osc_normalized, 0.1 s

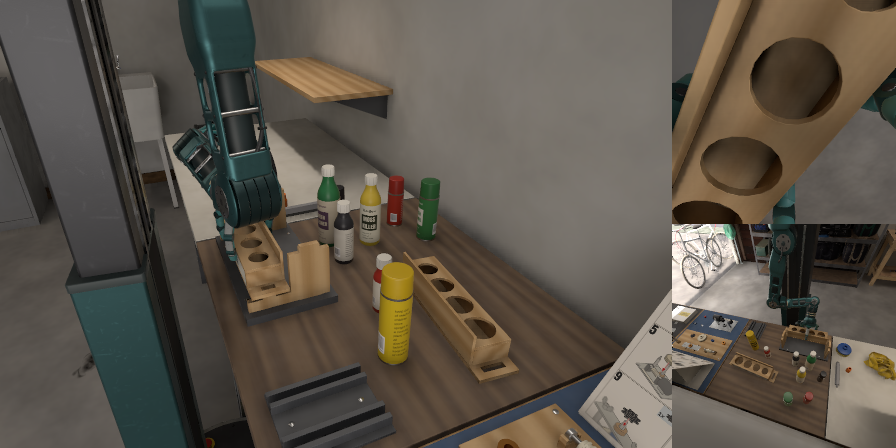R 93 185 93, 0 0 -100, -99 -12 0, 100, tips 0 -63 153, 49 28 153, -49 28 153. Base. Camera 61 -741 619, 24 85 -47, 96 -28 -1

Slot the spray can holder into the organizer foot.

[0.000, -0.001, -0.023, 0.000, 0.000, 0.000, -0.16, 0.000, 0.000, 0.000, 0.000, 0.000, 0.000, 0.000, 0.000, 0.000, 0.000, 0.000, 0.000]
